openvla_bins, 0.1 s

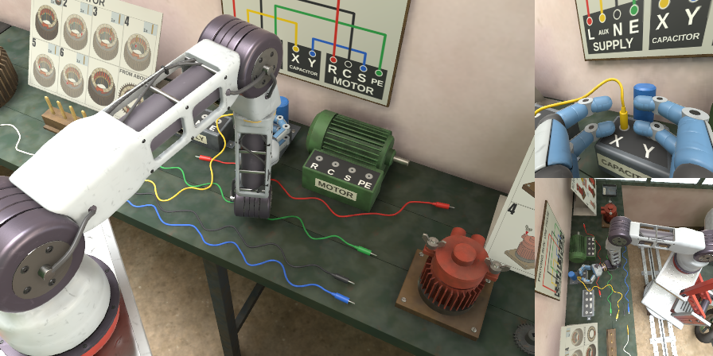R -9 -142 1284, 9 -76 65, 100 5 -7, 26, tips 19 -22 131, 18 20 130, -18 20 130, -18 -20 130. Base. Camera 965, -2 -65 -76

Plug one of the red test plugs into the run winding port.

130 135 118 125 128 124 57 128 128 128 128 127 128 128 128 128 128 128 128 128 128 128
